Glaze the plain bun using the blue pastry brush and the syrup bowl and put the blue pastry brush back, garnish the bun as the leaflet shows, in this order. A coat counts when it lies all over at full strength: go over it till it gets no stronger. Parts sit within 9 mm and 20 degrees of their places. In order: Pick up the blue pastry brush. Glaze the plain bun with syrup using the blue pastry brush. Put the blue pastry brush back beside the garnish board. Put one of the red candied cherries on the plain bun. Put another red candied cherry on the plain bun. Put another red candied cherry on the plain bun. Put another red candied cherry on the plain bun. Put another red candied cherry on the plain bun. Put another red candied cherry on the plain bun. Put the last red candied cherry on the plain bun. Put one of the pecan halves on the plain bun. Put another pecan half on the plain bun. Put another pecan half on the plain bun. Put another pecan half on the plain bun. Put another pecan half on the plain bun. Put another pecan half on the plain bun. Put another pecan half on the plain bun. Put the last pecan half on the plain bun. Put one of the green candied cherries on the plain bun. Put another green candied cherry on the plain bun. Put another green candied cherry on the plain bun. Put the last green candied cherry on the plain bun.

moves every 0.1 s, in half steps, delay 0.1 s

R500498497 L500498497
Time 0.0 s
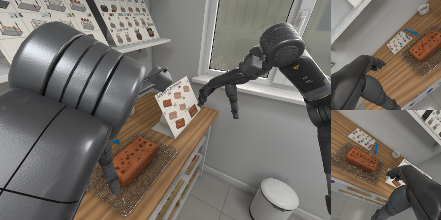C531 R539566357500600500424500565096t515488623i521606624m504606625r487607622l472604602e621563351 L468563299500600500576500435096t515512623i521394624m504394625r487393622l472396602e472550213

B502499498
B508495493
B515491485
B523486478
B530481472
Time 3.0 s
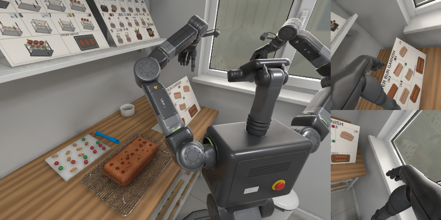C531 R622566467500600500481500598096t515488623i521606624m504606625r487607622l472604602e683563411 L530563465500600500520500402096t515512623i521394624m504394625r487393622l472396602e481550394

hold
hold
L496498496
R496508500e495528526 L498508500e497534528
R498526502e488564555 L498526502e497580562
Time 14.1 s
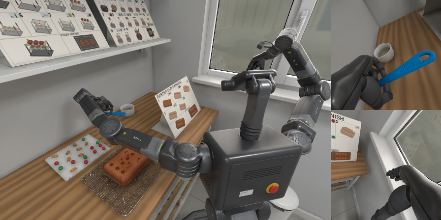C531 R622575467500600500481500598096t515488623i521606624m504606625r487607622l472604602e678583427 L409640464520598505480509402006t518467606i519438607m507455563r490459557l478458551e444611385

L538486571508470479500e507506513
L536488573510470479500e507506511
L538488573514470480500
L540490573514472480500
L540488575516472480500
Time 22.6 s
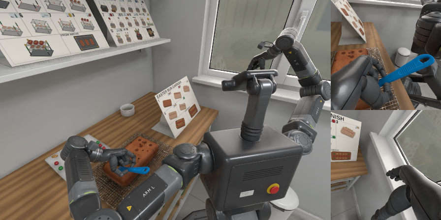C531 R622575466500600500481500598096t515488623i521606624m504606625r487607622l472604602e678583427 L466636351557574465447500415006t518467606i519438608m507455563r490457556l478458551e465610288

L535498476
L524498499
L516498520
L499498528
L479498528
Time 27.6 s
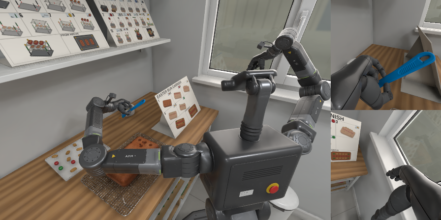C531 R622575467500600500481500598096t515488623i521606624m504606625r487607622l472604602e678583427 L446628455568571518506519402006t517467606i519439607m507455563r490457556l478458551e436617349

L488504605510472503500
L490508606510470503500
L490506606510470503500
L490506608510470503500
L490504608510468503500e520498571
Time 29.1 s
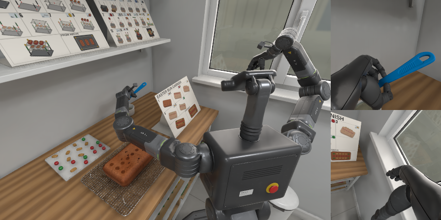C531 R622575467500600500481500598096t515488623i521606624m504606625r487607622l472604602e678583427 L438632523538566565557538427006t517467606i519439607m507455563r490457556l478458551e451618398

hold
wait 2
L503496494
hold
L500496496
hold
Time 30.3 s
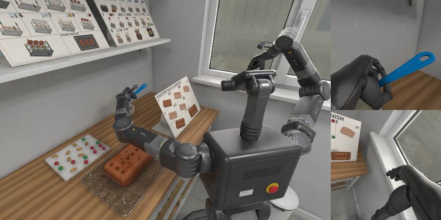C531 R622575467500600500481500598096t515488623i521606624m504606625r487607622l472604602e678583427 L438636522538566565557538427006t517467606i519439607m507455563r490457556l478458551e451619397

L502570500498500498500
L502568500
L502550500
L502530498
L502496498
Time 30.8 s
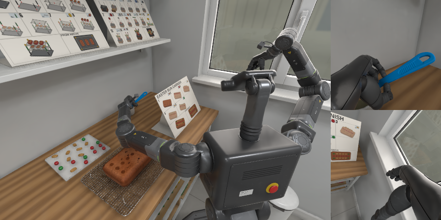C531 R622575467500600500481500598096t515488623i521606624m504606625r487607622l472604602e678583427 L438652523539566564557537427006t517467606i519439607m507455563r490457556l478458551e452628398

L502464498e498474500
L502428496
L501404490
L502404464498506500500
L506420434496514500500
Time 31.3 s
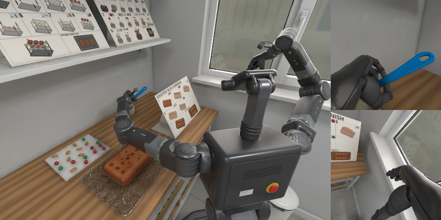C531 R622575467500600500481500598096t515488623i521606624m504606625r487607622l472604602e678583427 L439638522539566564557537427006t517467606i519439607m507455563r490457556l478458551e451622397

L505450406494520497500
L506476392493524495500
L507492386493526495500t502491496i501509495e462502409
L509494384492526497500
L509492386492526497500
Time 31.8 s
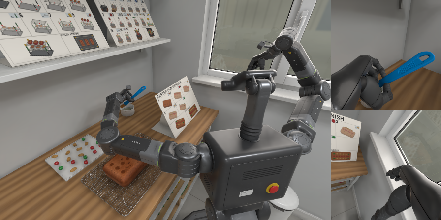C531 R622575467500600500481500598096t515488623i521606624m504606625r487607622l472604602e678583427 L440629496551568552544531416006t518468606i518439607m507455563r490457556l478458551e440618377

L511492387492528497500
L511494387492528497500
L511494385492528499500
L511492385492528499500
L513492387492528499500
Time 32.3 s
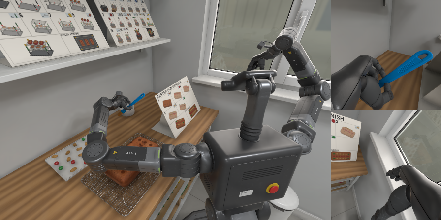C531 R622575467500600500481500598096t515488623i521606624m504606625r487607622l472604602e678583427 L443628466562571534524525406006t518468606i518439607m507455563r490457556l478458551e436618355

L517494387490528499500
L519492387490528499500
L521492390492530499500
L521492390492530501500
L523494390490530501500
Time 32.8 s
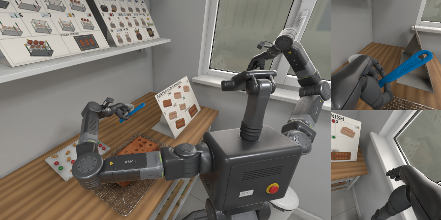C531 R622575467500600500481500598096t515488623i521606624m504606625r487607622l472604602e678583427 L448627436568572513500517402006t518468606i518439607m507455563r490457556l478458551e437614336

L525492390490530501500e512494449
L529492391490532501500
L531492393492532503500
L531494393492532503500
L531492393490532503500
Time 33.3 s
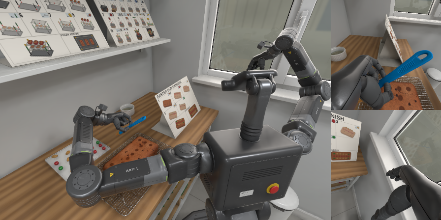C531 R622575466500600500481500598096t515488623i521606624m504606625r487607622l472604602e678583427 L454626406567574489474509404006t518468606i518439607m507455563r490457556l478458551e441612321

L533492393490532503500
L532500397491530505500
L528526411493526505500
L522550428494522503500e525502459
L513554459496514502500
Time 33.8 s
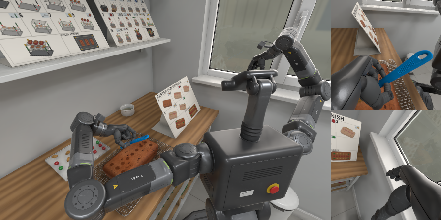C531 R622575466500600500481500598096t515488623i521606624m504606625r487607622l472604602e678583427 L462629380558575468451501413006t518468606i518439607m507455563r490457556l478458551e448610307

L508542485498506500500
L513524491
L526508485
L546498471t500491496
L561496461
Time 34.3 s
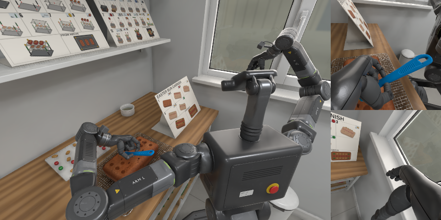C531 R622575466500600500481500598096t515488623i521606624m504606625r487607622l472604602e678583427 L466637373557574464447499415006t518468606i518439607m507455563r490457556l478458551e452610302

L565496457
L563498459
L550498468
L537498480
L526498501
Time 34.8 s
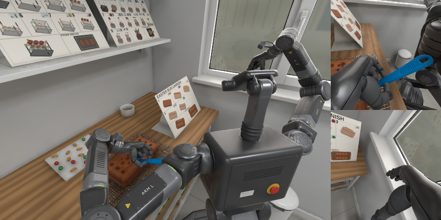C531 R622575466500600500481500598096t515488623i521606624m504606625r487607622l472604602e678583427 L481637363557575465448499415006t517468606i518439607m507455563r490457556l478458551e463609290

L522500517
L506500521
L481502522
L456502531
L441498539
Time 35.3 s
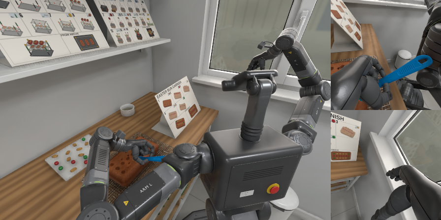C531 R622575466500600500481500598096t515488623i521606624m504606625r487607622l472604602e678583427 L481637367557574464447499415006t517468606i518439606m507455563r490457556l478458551e461609292

L435498543
L437498541
L450500534
L467500528
L496498534
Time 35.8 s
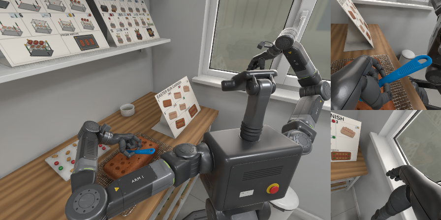C531 R622575466500600500481500598096t515488623i521606624m504606625r487607622l472604602e678583427 L465637377557574464447500415006t517468606i518439606m507455563r490457556l478458551e451609303

L519496541
L534498522e493510511
L537498494i502508497e510504483
L547498473e522500466
L561498463
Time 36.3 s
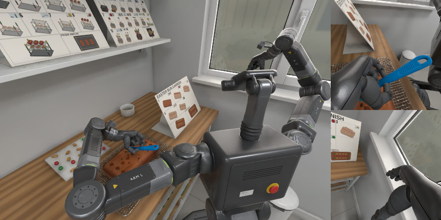C531 R622575467500600500481500598096t515488623i521606624m504606625r487607622l472604602e678583427 L471637381557574464447499415006t517468606i519439607m507455563r490457556l478458551e449610307

L567498459
L565498459
L552498468
L537498478
L519498490
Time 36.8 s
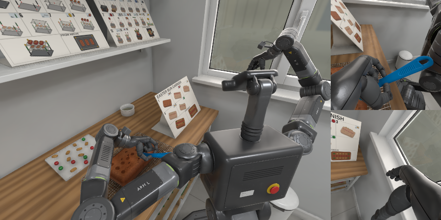C531 R622575466500600500481500598096t515488623i521606624m504606625r487607622l472604602e678583427 L486637371557574464447499415006t517468606i519439607m507455563r490457556l478458551e458610295

hold
hold
L513498510
L518498520
L503498523t505491496
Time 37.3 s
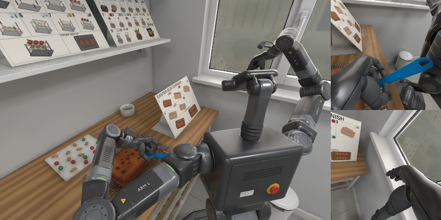C531 R622575466500600500481500598096t515488623i521606624m504606625r487607622l472604602e678583427 L488637372557574465448500415006t515467606i519439607m507455563r490457556l478458551e458610294

L481498522
L454498529
L440500535
L433500541
L435500539
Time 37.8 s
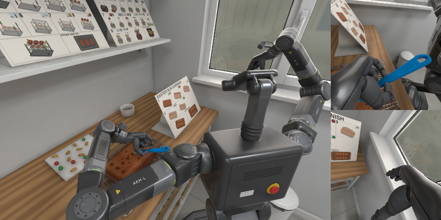C531 R622575466500600500481500598096t515488623i521606624m504606625r487607622l472604602e678583427 L479637380557574464448500415006t519468606i519439607m507455563r490457556l478458551e452610301

L448498532
L463496522
L483482510
L492466497
L481458470
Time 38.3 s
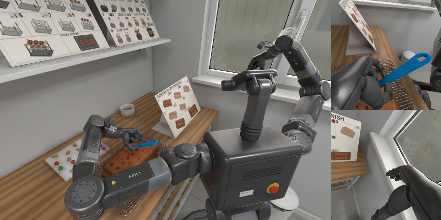C531 R622575466500600500481500598096t515488623i521606624m504606625r487607622l472604602e678583427 L468635385557574464447500415006t519468606i519439607m507455563r490457556l478458551e447610310

L466460442
L458490429e525506461
L460522431e527506461
L473538457
L492538483
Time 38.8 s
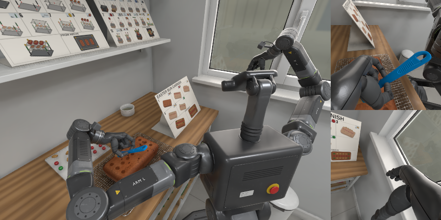C531 R622575466500600500481500598096t515488623i521606624m504606625r487607622l472604602e678583427 L459633370557574465448500415006t519468606i519439607m507455563r490457556l478458551e452611302

L513522491
L528508485
L547498473
L560498465
L567498459
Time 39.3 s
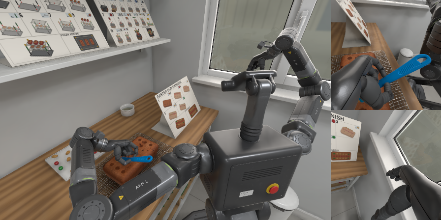C531 R622575466500600500481500598096t515488623i521606624m504606625r487607622l472604602e678583427 L466637365557574464447499415006t519468606i519439607m507455563r490457556l478458551e456610296

L565498461
L554498470
L535498474
L500498462
L476498447
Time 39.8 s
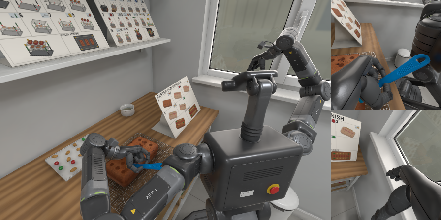C531 R622575466500600500481500598096t515488623i521606624m504606625r487607622l472604602e678583427 L478637356557575465448499415006t517468606i519438607m507455563r490457556l478458551e467610286

L468500466
L464498500
L452498529
L441498541e447506542
L434500545
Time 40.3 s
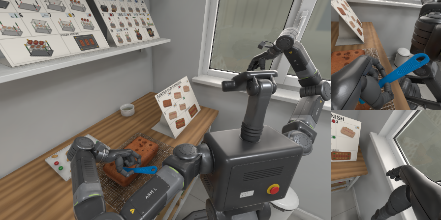C531 R622575466500600500481500598096t515488623i521606624m504606625r487607622l472604602e678583427 L468637354557574465448500415006t519468607i519439607m507455563r490457556l478458551e467610286

L437500541
L450500532
L467496524
L484482514
L495464511
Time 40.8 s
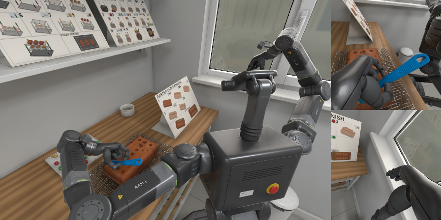C531 R622575466500600500481500598096t515488623i521606624m504606625r487607622l472604602e678583427 L454636362557574464447500415006t519468607i519439607m507455563r490457556l478458551e455611297

L499446528502494500500
L496438552504488498500
L493458580504482496500t500490495i500507497
L491486598504478496500
L492500608507476495500
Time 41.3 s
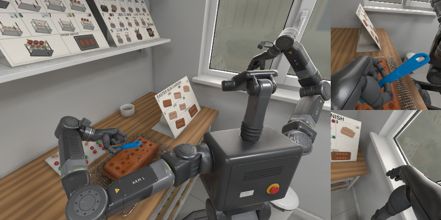C531 R622575466500600500481500598096t515488623i521606624m504606625r487607622l472604602e678583427 L453625375561574472456503410006t519468607i519439607m507455563r490457556l478458551e451610304

L492504608506476497500
L492506608506476497500
L492506608508476497500
L490506606508474499500
L490504608508474499500
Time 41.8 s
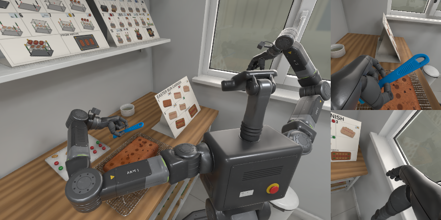C531 R622575466500600500481500598096t515488623i521606624m504606625r487607622l472604602e678583427 L450627404568573490476509403006t518468607i518439607m507455563r490457556l478458551e443611317

L492504608508474499500
L494504608508474499500
L492506606508474499500
L492506608510474501500
L492506606510476501500
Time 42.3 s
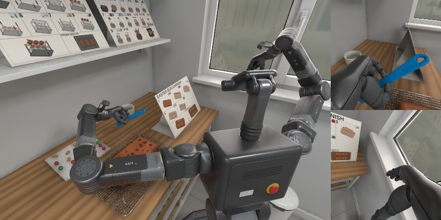C531 R622575467500600500481500598096t515488623i521606624m504606625r487607622l472604602e678583427 L447628433569572510498516401006t518468607i518439607m507455563r490457556l478458551e438613332

L492504606508476501500
L492504608508474501500
L494504606508474501500
L494506604510474503500e499504564
L494506606510474503500e502504567
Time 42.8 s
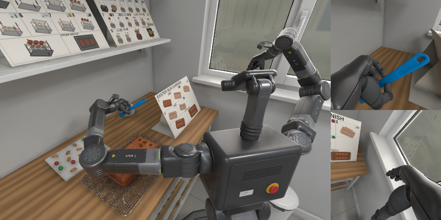C531 R622575467500600500481500598096t515488623i521606624m504606625r487607622l472604602e678583427 L444630462565570529519522404006t518468607i518439607m507455563r490457556l478458551e436617349

L492502608510474503500
L494504606508474503500
L494504604508474503500
L494504606507474505500
L492504606507474505500t500490494i501507498
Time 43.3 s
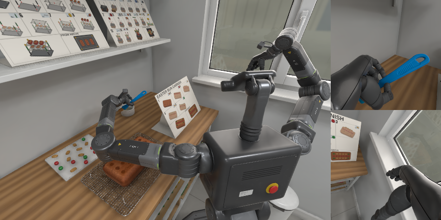C531 R622575467500600500481500598096t515488623i521606624m504606625r487607622l472604602e678583427 L442631491555569548539529413006t518468607i518439607m507455563r490457556l478458551e438619369

L492504604507474505500e532492586
L494504602507476505500e540490587
L495502594507478505500e546492586
L495502574505482505500
L496500548504486504500
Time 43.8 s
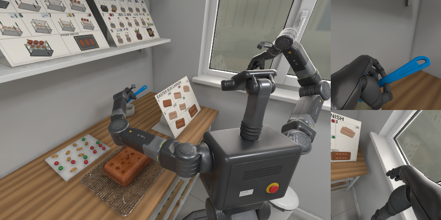C531 R622575467500600500481500598096t515488623i521606624m504606625r487607622l472604602e678583427 L439633518543567561554535424006t517468606i518439608m507455563r490457556l478458551e447618392

L495498522
L497496506502496502500
hold
hold
hold
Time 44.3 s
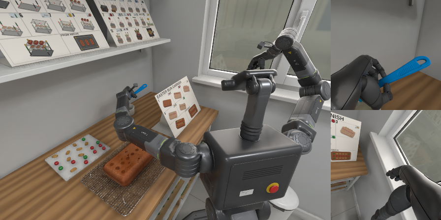C531 R622575467500600500481500598096t515488623i521606624m504606625r487607622l472604602e679583427 L439633523539566564557537427006t517468606i518439608m507455563r490457556l478458551e451618398

L504508502
L505522507
L509544513
L509562513
L507576509
L502576500502498502500
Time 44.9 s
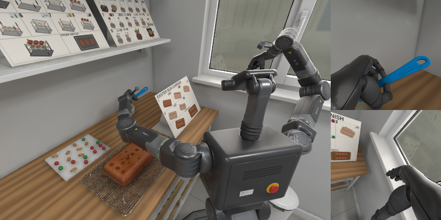C531 R622575467500600500481500598096t515488623i521606624m504606625r487607622l472604602e679583427 L440642525539567564557537427006t517468606i518439608m507455563r490457556l478458551e454623401

L500556496
L500530496
L500498498
L502470498
L502432498e490458499
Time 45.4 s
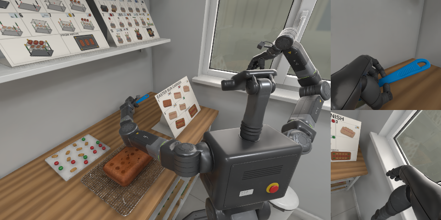C531 R622575467500600500481500598096t515488623i521606624m504606625r487607622l472604602e679583427 L440654526538566565558538428006t516468606i518438608m507455563r490457556l478458551e456630401

L503410492498502500500e487446494
L504404468498508498500e473450473
L507416442496514498500
L506446416494520497500
L510474400492526497500
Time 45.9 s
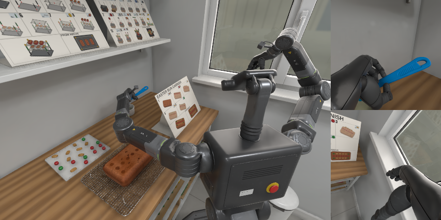C531 R622575467500600500481500598096t515488623i521606624m504606625r487607622l472604602e679583427 L441634520541567562554536424006t517468606i518438608m507455563r490457556l478458551e450619395

L510490392493528495500
L510492392493528495500
L511494391490528497500e473502422
L513494391490530497500e479498425
L517492391492530497500e482496425
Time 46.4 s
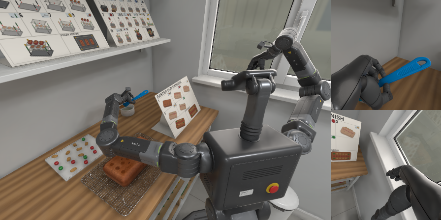C531 R622575467500600500481500598096t515488623i521606624m504606625r487607622l472604602e678583427 L443631493556569546537529412006t517468606i518438608m507455563r490457556l478458551e439619374

L518496393492530499500e486496432
L520492394490530499500e489490436
L522492394490530499500
L524492394492530499500
L528494395492530499500
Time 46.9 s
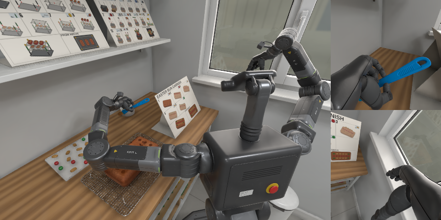C531 R622575467500600500481500598096t515488623i521606624m504606625r487607622l472604602e678583427 L449630462566572523511521403006t517468606i518438608m507455563r490457556l478458551e436617351

L532494395490530501500
L534492397490530501500
L536492397492530501500
L538494398492530501500
L542494398492528503500
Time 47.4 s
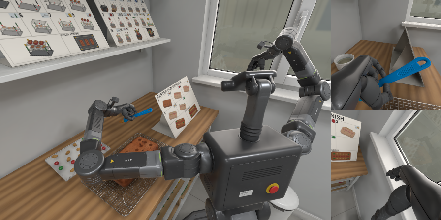C531 R622575467500600500481500598096t515488623i521606624m504606625r487607622l472604602e678583427 L456629437568573502489514402006t517468606i518438608m507455563r490457556l478458551e437615339

L544494400492528503500
L546494401492530503500
L546494403492530503500
L546494403492528503500
L543502406492528503500
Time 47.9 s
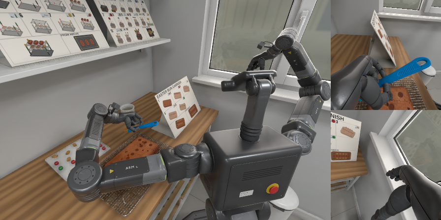C531 R622575466500600500481500598096t515488623i521606624m504606625r487607622l472604602e678583427 L467628409564574480464506407006t517468606i518438608m507455563r490457556l478458551e440612324

L538528420494524503500
L529552439496518504500e519496460
L516554466496512502500e511500475
L505542489e503502492
L502522500
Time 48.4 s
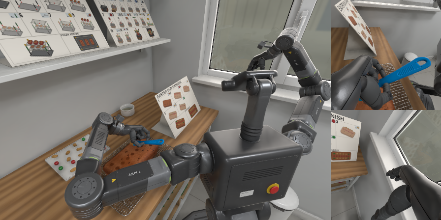C531 R622575466500600500481500598096t515488623i521606624m504606625r487607622l472604602e678583427 L475637390557575466448500415006t517468606i518438608m507455563r490457556l478458551e445610312

L502506502
hold
hold
Lt503490495i502508496
hold
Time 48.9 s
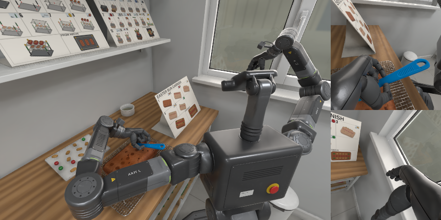C531 R622575466500600500481500598096t515488623i521606624m504606625r487607622l472604602e678583427 L475640390557574465447500415006t517468606i518438608m507455563r490457556l478458551e445610312

hold
L502498502
hold
hold
hold
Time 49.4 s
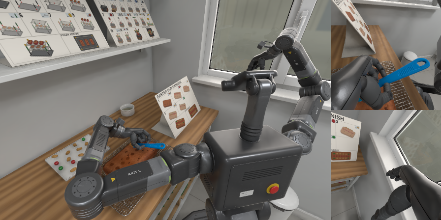C531 R622575466500600500481500598096t515488623i521606624m504606625r487607622l472604602e678583427 L475640391557574465447500415006t518468606i519438608m507455563r490457556l478458551e445610313

L513500493
L528500485
L547498473
L562496465
L569498462
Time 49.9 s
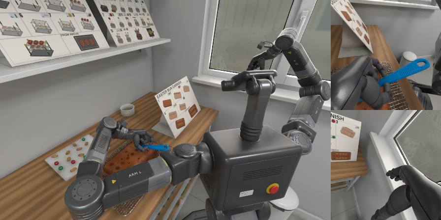C531 R622575466500600500481500598096t515488623i521606624m504606625r487607622l472604602e678583427 L481640388557574465447500415006t518468606i519438608m507455563r490457556l478458551e447609309

L567498463
L554498470
L541498481
L526498503
L516498520
